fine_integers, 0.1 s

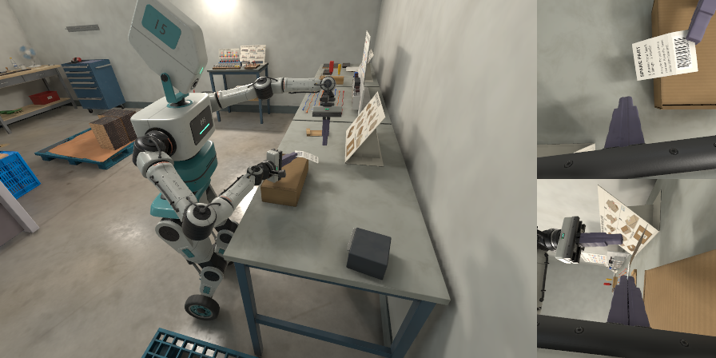R 508 80 158, 51 85 -12, -6 -10 -99, 0. L 645 184 172, -1 -34 -94, -100 2 0, 0. Base. Camera 580 -885 699, -16 81 -57, 99 16 -6
50787,8023,15808,-16465,4584,-4063,0,64533,18379,17154,20079,-20481,3527,0,0,0,0

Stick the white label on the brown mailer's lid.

50668,8009,15890,-16457,4571,-4073,0,64422,18342,17258,20083,-20495,3539,0,-2613,57,-285
